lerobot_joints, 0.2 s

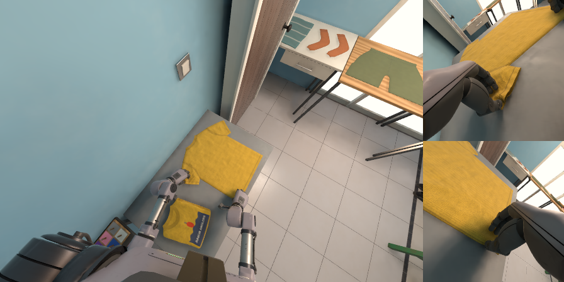R joints -31 -8 94 150 30 -148, 249 -137 16, -1 -2 -100, 96 -30 0, 22, tips 15 28 125, 22 66 125, 5 65 125, -12 66 121, -32 67 110. L joints -25 1 93 32 -38 -45, 269 206 16, -1 -7 -100, -89 45 -2, 23, tips 16 -27 124, 22 -66 125, 5 -65 125, -12 -66 122, -32 -67 109. Torso joints 663. Base. Camera 214 14 970, 35 9 -93, 25 -97 0
{"right_j1.pos": -30.6, "right_j2.pos": -7.8, "right_j3.pos": 94.2, "right_j4.pos": 150.4, "right_j5.pos": 29.8, "right_j6.pos": -147.9, "right_grip.pos": 23, "right_thumb_x.pos": 15.3, "right_thumb_y.pos": 28.2, "right_thumb_z.pos": 124.8, "right_index_x.pos": 22.1, "right_index_y.pos": 65.6, "right_index_z.pos": 125.1, "right_middle_x.pos": 5.0, "right_middle_y.pos": 65.4, "right_middle_z.pos": 125.2, "right_ring_x.pos": -12.5, "right_ring_y.pos": 66.0, "right_ring_z.pos": 121.4, "right_little_x.pos": -32.3, "right_little_y.pos": 67.0, "right_little_z.pos": 109.6, "left_j1.pos": -25.2, "left_j2.pos": 0.6, "left_j3.pos": 93.1, "left_j4.pos": 32.4, "left_j5.pos": -38.1, "left_j6.pos": -45.5, "left_grip.pos": 24, "left_thumb_x.pos": 15.7, "left_thumb_y.pos": -27.4, "left_thumb_z.pos": 123.9, "left_index_x.pos": 22.2, "left_index_y.pos": -66.0, "left_index_z.pos": 125.2, "left_middle_x.pos": 5.0, "left_middle_y.pos": -65.4, "left_middle_z.pos": 125.1, "left_ring_x.pos": -12.4, "left_ring_y.pos": -65.7, "left_ring_z.pos": 121.6, "left_little_x.pos": -32.2, "left_little_y.pos": -66.6, "left_little_z.pos": 109.5, "t1.pos": 663.0, "forward.pos": 0.0, "left.pos": 0.0, "turn_left.pos": 0.0}

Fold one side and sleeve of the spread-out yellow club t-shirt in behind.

{"right_j1.pos": -30.2, "right_j2.pos": -7.6, "right_j3.pos": 93.6, "right_j4.pos": 151.3, "right_j5.pos": 30.2, "right_j6.pos": -148.3, "right_grip.pos": 0, "right_thumb_x.pos": 17.9, "right_thumb_y.pos": 55.5, "right_thumb_z.pos": 114.1, "right_index_x.pos": 21.1, "right_index_y.pos": 53.2, "right_index_z.pos": 121.1, "right_middle_x.pos": 5.0, "right_middle_y.pos": 58.6, "right_middle_z.pos": 122.7, "right_ring_x.pos": -12.5, "right_ring_y.pos": 60.9, "right_ring_z.pos": 121.4, "right_little_x.pos": -31.2, "right_little_y.pos": 61.9, "right_little_z.pos": 109.6, "left_j1.pos": -24.8, "left_j2.pos": 0.5, "left_j3.pos": 92.5, "left_j4.pos": 32.6, "left_j5.pos": -37.9, "left_j6.pos": -45.8, "left_grip.pos": 0, "left_thumb_x.pos": 18.2, "left_thumb_y.pos": -57.1, "left_thumb_z.pos": 112.7, "left_index_x.pos": 21.2, "left_index_y.pos": -50.3, "left_index_z.pos": 120.1, "left_middle_x.pos": 5.0, "left_middle_y.pos": -57.3, "left_middle_z.pos": 122.4, "left_ring_x.pos": -11.5, "left_ring_y.pos": -60.8, "left_ring_z.pos": 121.6, "left_little_x.pos": -31.4, "left_little_y.pos": -62.1, "left_little_z.pos": 109.5, "t1.pos": 662.5, "forward.pos": 0.1, "left.pos": -0.2, "turn_left.pos": 0.0}
